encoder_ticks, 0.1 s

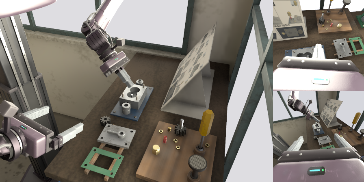R joints 64 67 -108 97 -15 52 -144, 385 -146 1059, -8 95 -29, 100 8 -3, 110. L joints 26 58 -105 121 60 -52 -131, 353 193 962, 71 3 -71, 4 -100 0, 0. Torso joints 931. Base. Camera 788 -380 1463, -46 66 -60, 82 58 0
2775,2815,820,3152,1880,2643,412,110,2340,2708,850,3421,2725,1452,554,0,931,0,0,2048

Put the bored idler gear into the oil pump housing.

2775,2815,820,3152,1880,2644,412,110,2339,2700,838,3409,2688,1486,551,40,931,0,0,2048
